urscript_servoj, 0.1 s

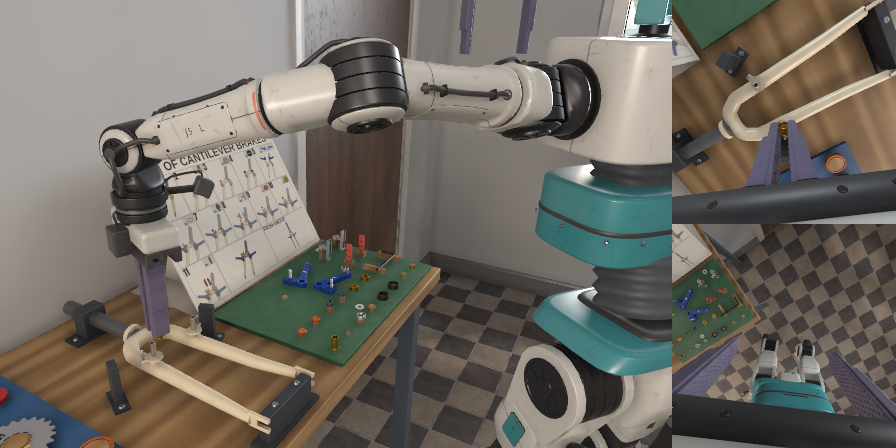R joints 150 -8 -115 61 -24 98 -120, 365 73 470, 0 0 -100, 0 -100 0, 128. L joints 66 112 -92 63 110 -72 -124, 120 778 108, 0 0 -100, -95 -32 0, 11. Torso joints 386. Base. Camera -550 754 513, 87 -32 -37, -34 -94 1
servoj([2.6150, -0.1457, -1.9996, 1.0606, -0.4208, 1.7062, -2.0981]) # right
rq_move(0) # right
servoj([1.1507, 1.9556, -1.6129, 1.0926, 1.9196, -1.2649, -2.1663]) # left
rq_move(233) # left
set_torso([0.386])
set_base([0.000, 0.000, 0.0000])

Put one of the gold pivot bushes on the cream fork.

servoj([2.6146, -0.1462, -1.9997, 1.0598, -0.4209, 1.7064, -2.0984]) # right
servoj([1.1559, 1.9388, -1.6231, 1.0572, 1.9269, -1.2654, -2.1864]) # left
rq_move(254) # left
